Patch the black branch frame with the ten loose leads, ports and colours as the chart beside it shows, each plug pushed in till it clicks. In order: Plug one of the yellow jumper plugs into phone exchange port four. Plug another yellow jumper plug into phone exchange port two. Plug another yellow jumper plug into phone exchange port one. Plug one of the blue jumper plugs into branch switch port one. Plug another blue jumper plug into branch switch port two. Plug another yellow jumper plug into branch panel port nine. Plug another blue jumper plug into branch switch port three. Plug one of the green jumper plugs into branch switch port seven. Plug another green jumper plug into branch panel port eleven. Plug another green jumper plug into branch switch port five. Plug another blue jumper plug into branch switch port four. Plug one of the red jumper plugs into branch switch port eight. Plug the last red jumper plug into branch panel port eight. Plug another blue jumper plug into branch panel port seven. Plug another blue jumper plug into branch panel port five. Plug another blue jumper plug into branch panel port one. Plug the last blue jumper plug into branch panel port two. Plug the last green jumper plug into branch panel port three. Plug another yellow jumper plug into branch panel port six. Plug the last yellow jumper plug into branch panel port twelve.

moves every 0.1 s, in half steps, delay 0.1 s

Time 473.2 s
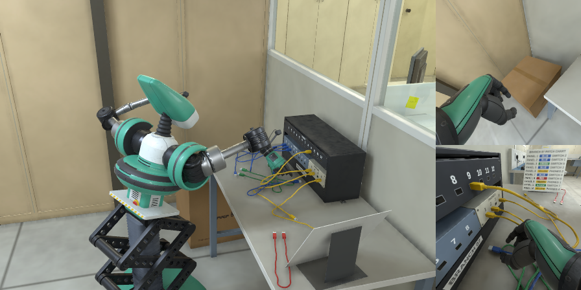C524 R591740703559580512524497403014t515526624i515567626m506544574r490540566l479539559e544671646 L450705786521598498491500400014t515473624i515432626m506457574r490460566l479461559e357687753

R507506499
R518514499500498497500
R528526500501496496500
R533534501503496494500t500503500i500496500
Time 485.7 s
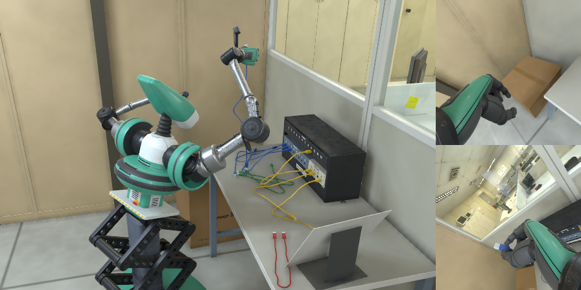C524 R534591715487510599598512512003t516533624i517557626m507545562r490543555l478542550e539648614 L450705786521598498491500400014t515473624i515432626m506457574r490460566l479461559e357687753

hold
hold
hold
hold
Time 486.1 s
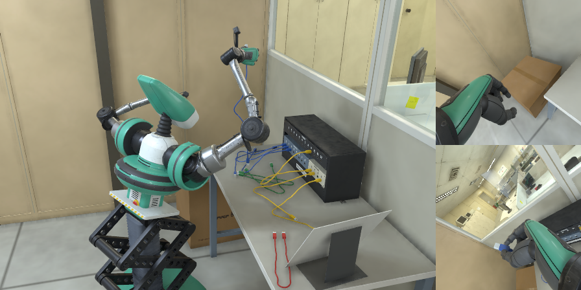C524 R534591715487510599598512512003t516533624i517557626m507545562r490543555l478542550e539648614 L450705786521598498491500400014t515473624i515432626m506457574r490460566l479461559e357687753

hold
R499500496500498500500
R497500492500496500500
R497502483499494499500
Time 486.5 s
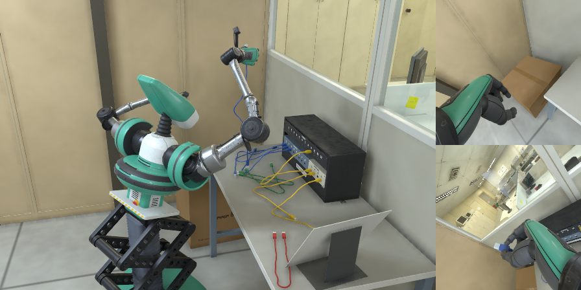C524 R534591715486510599598512513003t516533624i517557626m507545562r490543555l478542550e539648614 L450705786521598498491500400014t515473624i515432626m506457574r490460566l479461559e357687753

R496504479499492496500
R494506472499488496500
R494506466499486496500
R493506462499486496500
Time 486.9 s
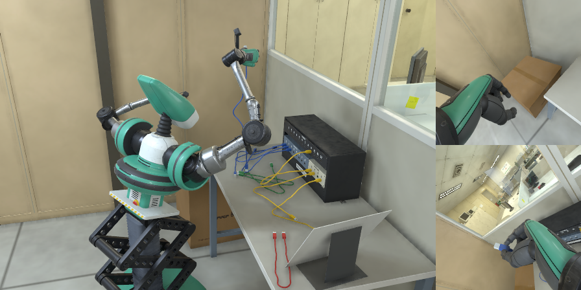C524 R533592711481511598598511518003t516533624i517557626m507545562r490543555l478542550e541650610 L450705786521598498491500400014t515473624i515432626m506457574r490460566l479461559e357687753

R493508462499484493500
R493508462499484493500
R493506462499484496500t501511497i502488495
R493506462499484496500t500509498i501489496
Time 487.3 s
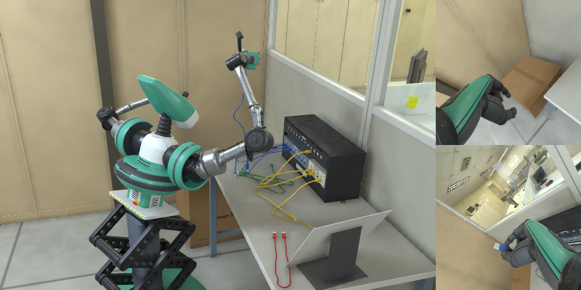C524 R532593703471512595596506528003t516533624i517557626m507545562r490543555l478542550e543655604 L450705786521598498491500400014t515473624i515432626m506457574r490460566l479461559e357687753

R493506462497484494500e501518467
R493508465497484494500t501510497
R493506465499486493500
R496506470499488496500
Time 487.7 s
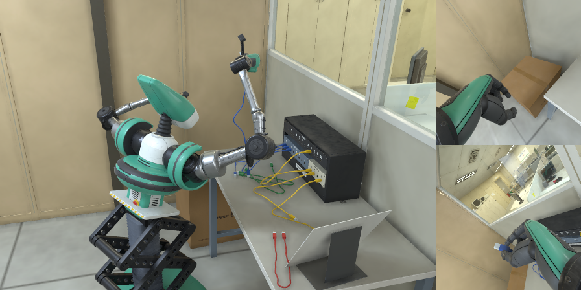C524 R530595695461514591592504539004t515532624i516557625m507545562r490543555l478542550e543659598 L450705786521598498491500400014t515473624i515432626m506457574r490460566l479461559e357687753

R496504476499490496500
R497504483499492499500
R496502487499494499500
hold
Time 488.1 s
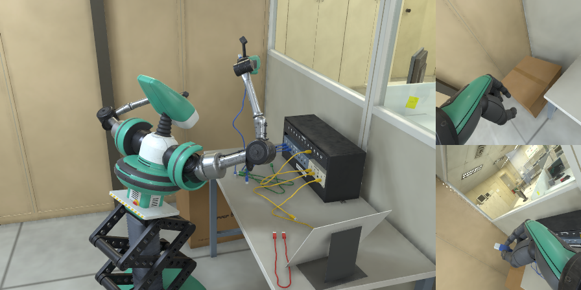C524 R529596690455516588589501545003t515533624i516557625m507545562r490543555l478542550e544662595 L450705786521598498491500400014t515473624i515432626m506457574r490460566l479461559e357687753

hold
R500498500
hold
hold
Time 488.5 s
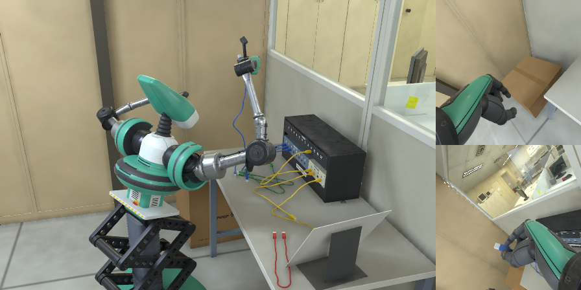C524 R528596689454517587589501546003t515533624i516557625m507545562r490543555l478542550e544662594 L450705786521598498491500400014t515473624i515432626m506457574r490460566l479461559e357687753

hold
R499500501501498499500 B500500499
R499500504 B499500497
R499500507500498500500 B499500496
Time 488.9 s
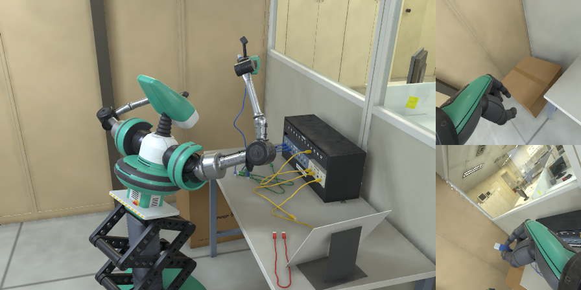C524 R528596689454517587588501547003t515533624i516557625m507545562r490543555l478542550e544663594 L450705786521598498491500400014t515473624i515432626m506457574r490460566l479461559e357687753

R499498510 B499500495
R499498513500498500500 B498500493
R499500516500496500500 B498501491
R496500516500496500500 B498501490
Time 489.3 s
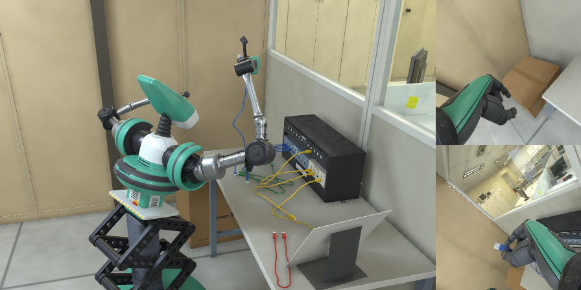C524 R529596689454517587588501547003t515533624i516557625m507545562r490543555l478542550e543662593 L452705786521598497489500401014t515473624i515432626m506457574r490460566l479461559e359687754

R495500517500496500500 B497501489
R496500521500496500500 B497500488
R495498520500494500500 B497500487
R497498524500494500500 B497500486
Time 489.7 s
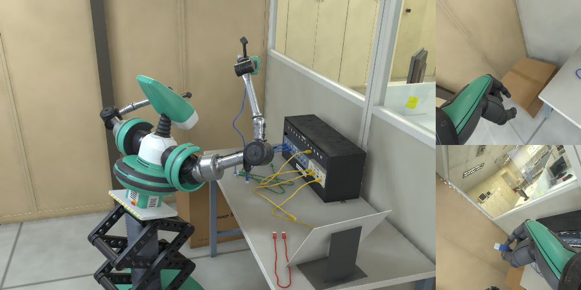C524 R528596689454517587588501547003t515533624i516557625m507545562r490543555l478542550e541662592 L456705784521598497486500401014t515473624i515432626m506457574r490460566l479461559e361687756

R497500527500494500500 B496501485
R494498529500494500500 B496501483
R493500530500494500500 B495501482
R494500532502492501500 B495501481
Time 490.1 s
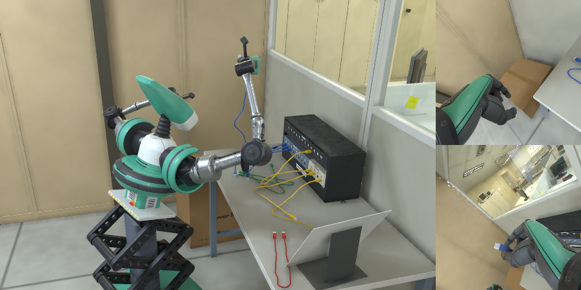C524 R529596689454517587588501547003t515533624i516557625m507545562r490543555l478542550e539661590 L461705782521598496482500402014t515473624i515432626m506457574r490460566l479461559e365687757

R495500532502492501500 B495501480
R494498533500492500500 B495501479
R495500536500492500500 B495501479
R493500540501492498500 B495501478
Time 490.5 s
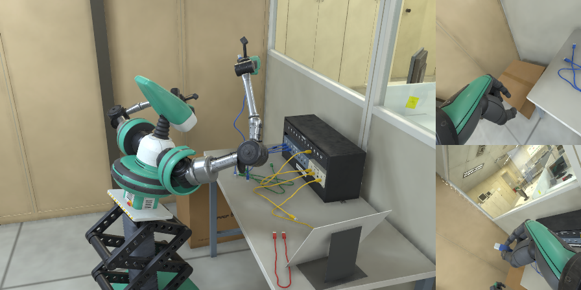C524 R529596689454517587588501547003t515533624i516557625m507545562r490543555l478542550e535660587 L467705778520598495476500403014t515473624i515432626m506457574r490460566l479461559e371687759

R494498540501492498500 B495501477
R494498540500492500500 B494501476
R492498541500490500500 B494501476
R490500541500490500500 B494502476
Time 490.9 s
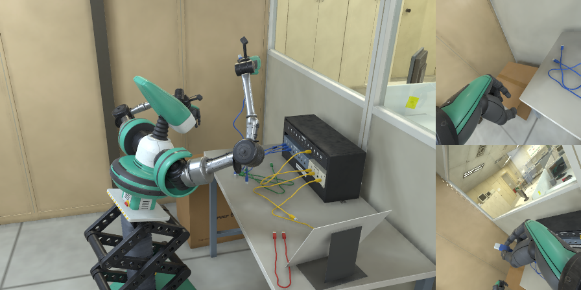C524 R529596689454517587589501546003t515533624i516557625m507545562r490543555l478542550e531659585 L474705774520598493470500405014t515473624i515432626m506457574r490460566l479461559e377687761

R493498542500490500500 B494502475
R492500544500490500500e502492529 B494501474
R492498543502490501500 B494501474
R494498540502492501500 B494501474
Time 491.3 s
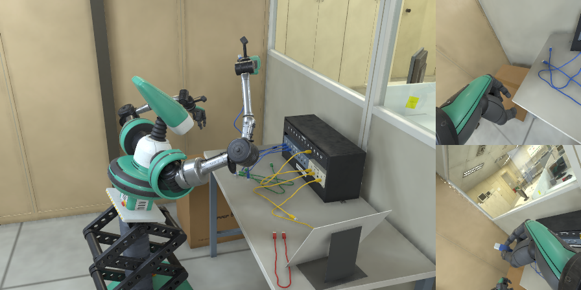C524 R529597689454517587588501547003t515533624i516557625m507545562r490543555l478542550e526657583 L482705769519598492463500407014t515473624i515432626m506457574r490460566l479461559e383687763

R493500544500490500500 B494501474
R490500547500490500500 B494501474
R494500546500490500500 B493502474
R493500545500490500500 B493502474
